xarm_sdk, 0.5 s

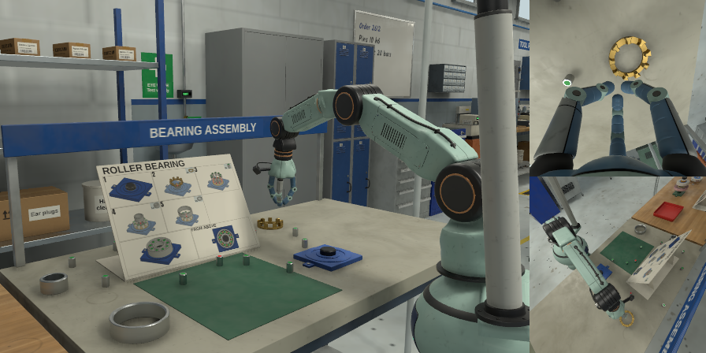R 593 -377 978, 11 -13 -99, 29 -94 15, 12, tips 0 -14 146, 12 7 147, -12 7 147. Base. Camera -72 1038 1327, 45 -88 -17, -89 -46 1
arm.set_servo_cartesian([592.6, -376.9, 977.6, 171.1, -3.8, 17.6])
arm.set_gripper_position(75)
arm.move_thumb(0.0, -14.3, 146.4)
arm.move_index(12.4, 7.0, 146.8)
arm.move_middle(-12.4, 6.9, 146.8)
base.move(0.0, 0.0, 0.0)

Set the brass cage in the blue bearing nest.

arm.set_servo_cartesian([632.8, -388.9, 956.7, 171.7, -12.6, 2.2])
arm.set_gripper_position(73)
arm.move_thumb(0.0, -13.8, 146.7)
arm.move_index(12.2, 7.5, 147.0)
arm.move_middle(-12.2, 7.4, 147.1)
base.move(-0.2, 0.0, 0.0)
